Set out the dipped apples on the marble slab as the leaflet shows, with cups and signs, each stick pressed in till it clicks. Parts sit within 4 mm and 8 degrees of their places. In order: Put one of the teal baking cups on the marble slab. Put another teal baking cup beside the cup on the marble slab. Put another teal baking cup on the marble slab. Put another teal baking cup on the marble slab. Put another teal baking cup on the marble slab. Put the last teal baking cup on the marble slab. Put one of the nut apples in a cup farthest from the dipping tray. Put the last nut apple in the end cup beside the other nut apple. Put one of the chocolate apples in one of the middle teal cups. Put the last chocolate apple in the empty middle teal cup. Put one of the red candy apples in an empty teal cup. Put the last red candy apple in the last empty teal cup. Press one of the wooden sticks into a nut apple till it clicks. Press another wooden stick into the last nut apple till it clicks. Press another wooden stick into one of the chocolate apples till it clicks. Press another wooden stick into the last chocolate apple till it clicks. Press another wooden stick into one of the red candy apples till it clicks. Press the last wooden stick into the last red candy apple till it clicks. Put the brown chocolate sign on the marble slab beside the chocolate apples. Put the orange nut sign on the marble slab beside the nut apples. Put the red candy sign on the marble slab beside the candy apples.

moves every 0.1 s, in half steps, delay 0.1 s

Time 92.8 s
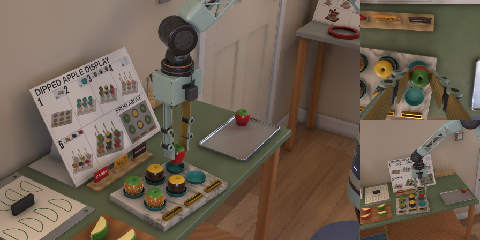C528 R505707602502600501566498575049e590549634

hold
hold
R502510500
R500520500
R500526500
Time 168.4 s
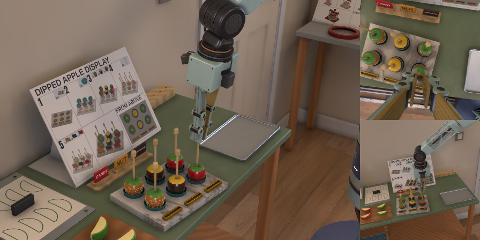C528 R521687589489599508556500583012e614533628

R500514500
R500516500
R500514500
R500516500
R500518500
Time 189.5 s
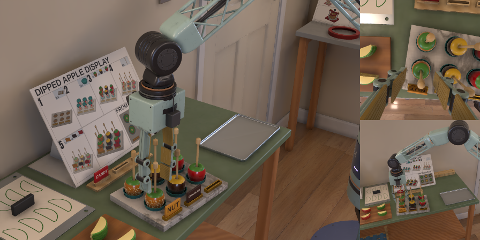C528 R488702559500600500564500577066e580568612

R416510566500496502500
R418510566502496502500
R418510566502496502500
R421510565502496502500
R421510563
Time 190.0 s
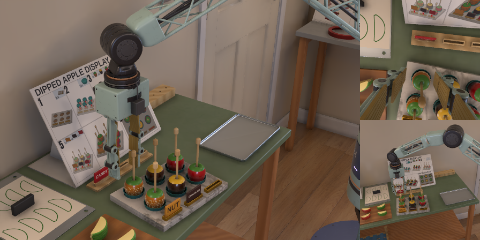C528 R467704576501600500560500580066e567580621

R429512556502498502500
R448518542
R470522524
R488518508
hold
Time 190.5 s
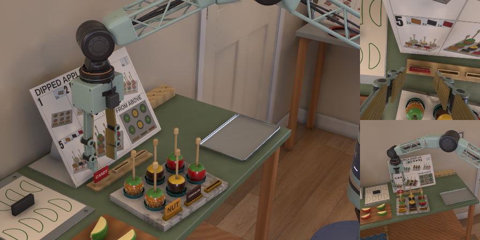C528 R453708587502600500559499581066e559590625

hold
R500498500
R500502500
R500514500
R500526500
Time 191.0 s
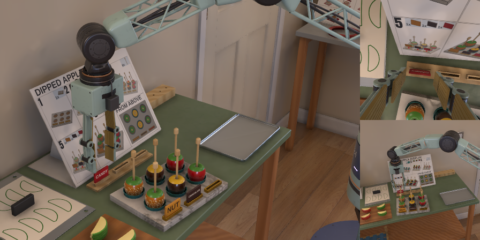C528 R453708587500600500559500581066e559590625

R498536500
R498534500
R500526500
R502518500500500502474
R502510500
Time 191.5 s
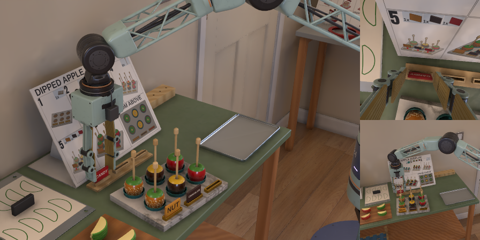C528 R453716587500600500559499581066e558593624

R500508500
hold
hold
hold
hold
R500476500
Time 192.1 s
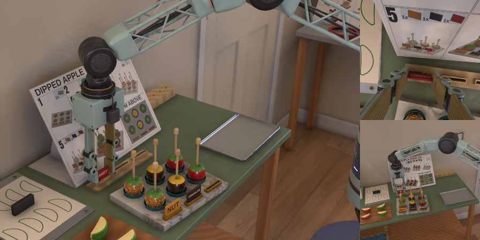C528 R453717587500600500559500581055e558592624

R502446500
R510412500498500498500
R517398497
R533396497499502496500
R548400494497504495500
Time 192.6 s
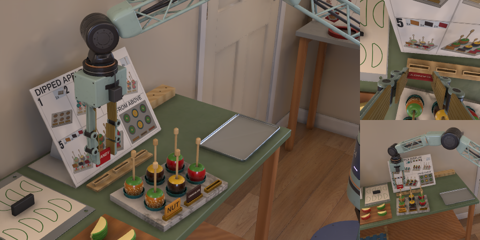C528 R457696587500600499560501580055e564581626

R565410493497504493500
R579420492
R592434491498502491500
R600444491498502491500
R604458490498502491500
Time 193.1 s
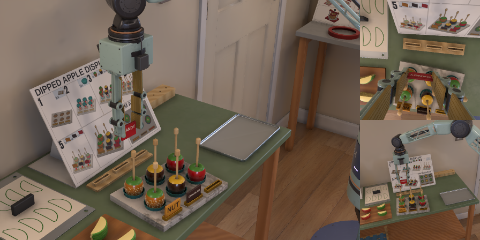C528 R478676585502600496562502579055e582558629

R609468488498504491500
R611478489
R615488490498502491500
R613504487498502491500
R608522490498502491500
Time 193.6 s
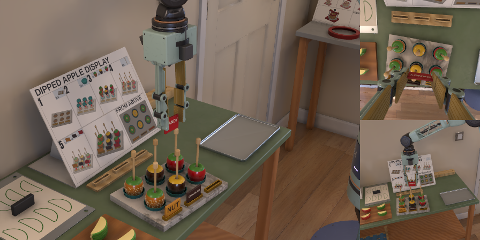C528 R507672582505600494564502577055e602540632

R598546490498502491500
R588568490498502491500
R567588492498504491500
R550600496497504493500
R531604496
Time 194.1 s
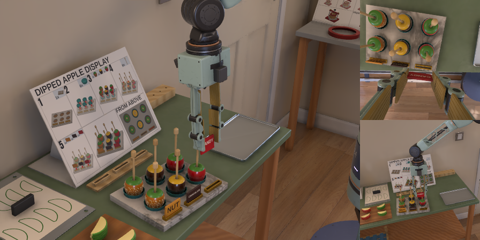C528 R528691580509599492566500575055e606538629

R521602498
R512582501
R506558501
R502528500
hold
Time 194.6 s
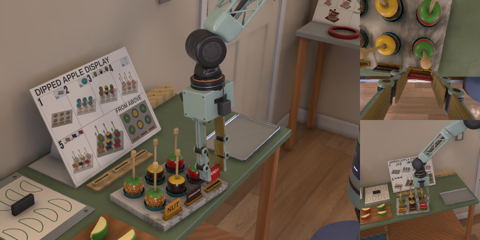C528 R531710580510599491566500575055e599545625

hold
hold
R500502500
R500506500
R502510500
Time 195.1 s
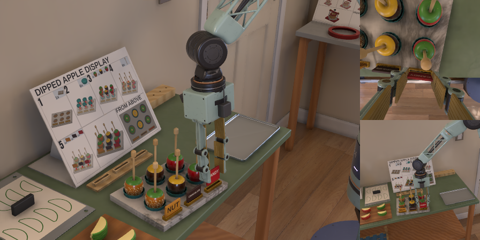C528 R531710580510599491566500575055e599545625

R502510500
R500508502
R500506502
R500506500
R500504500
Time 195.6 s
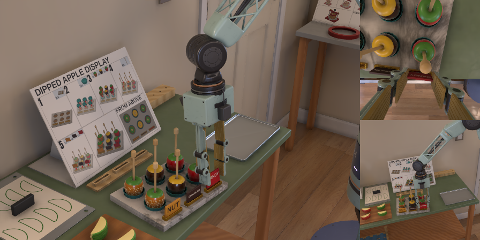C528 R531712580510599491566500575055e598546625

R498504502
R500504500503500505500
R502506498508500510500
R505508497512500513500
R505508497512500513500
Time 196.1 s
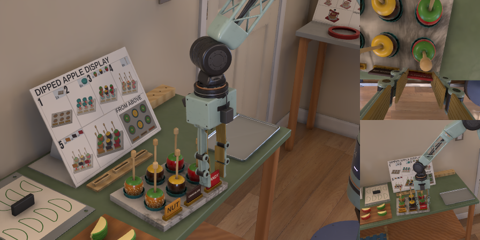C528 R531714579505600495567500575055e600545622

R505508495510498510500
R503504497507500506500
hold
hold
R500500500498500500511
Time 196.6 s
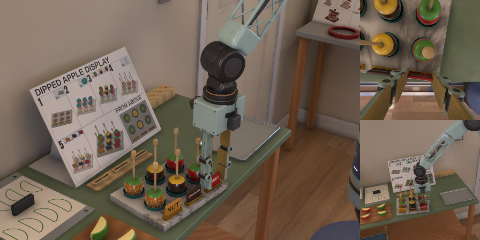C528 R532714579500600501566500575055e602544619

hold
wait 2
R500500500
hold
hold
R500474500
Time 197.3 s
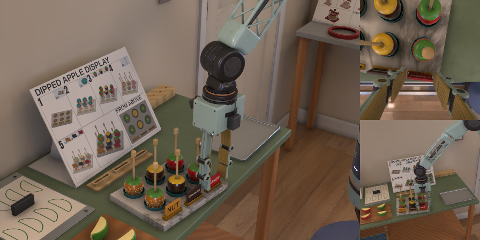C528 R532715579500600500566500575066e602544620

R500444500
R498414498
R495404495500500500525
R487400485
R479402475500500498540
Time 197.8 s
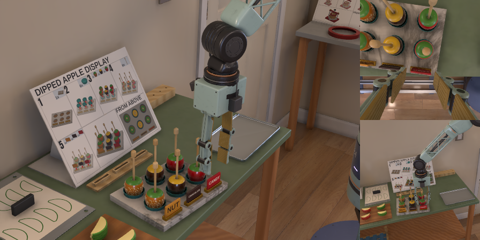C528 R531696578499600499566501575072e612536625

R471410465503500497540
R466412460502500498540
R461416455500500500540
R460422457500500500528
R463438461
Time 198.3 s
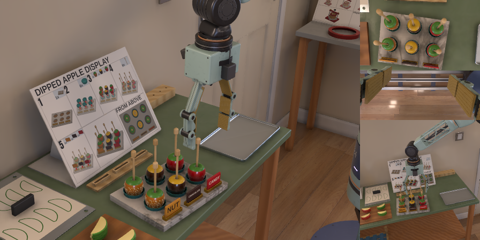C528 R522670567499600500566500575149e613535623

R472456467
R485476483
hold
R498500500
hold
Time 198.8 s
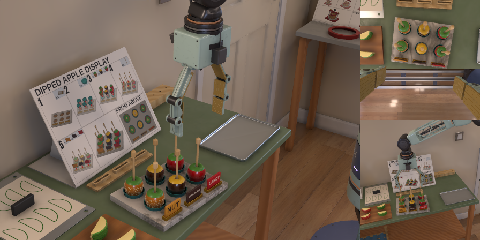C528 R518663563500600501566500575150e612537621

hold
hold
hold
hold
hold
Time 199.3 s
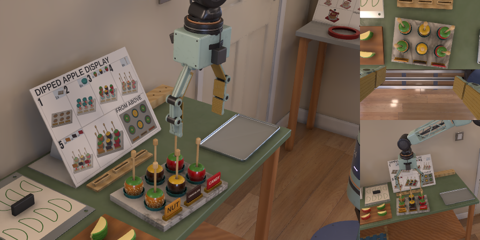C528 R518663563499600500566500575150e612537621

hold
hold
hold
hold
hold
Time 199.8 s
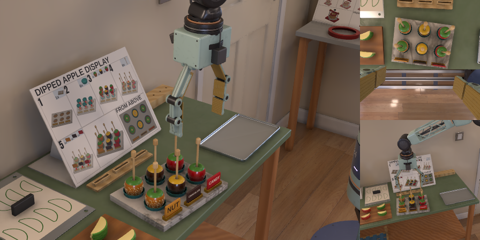C528 R518663563499600500566500575150e612537621

done
